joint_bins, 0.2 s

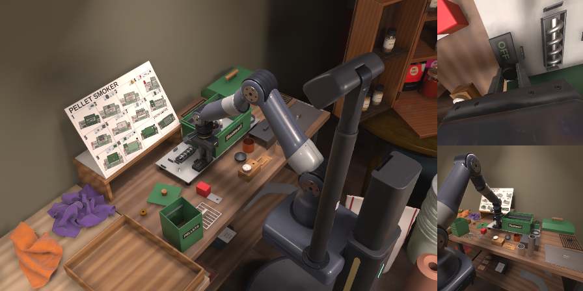R joints -6 50 78 0 52 -91, 566 54 66, 0 0 -100, 99 12 0, 28. Torso joints 506. Base. Camera -396 919 1278, 53 -52 -66, -71 -71 -1

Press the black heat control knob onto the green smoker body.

128 126 127 128 130 128 0 128 128 128 128
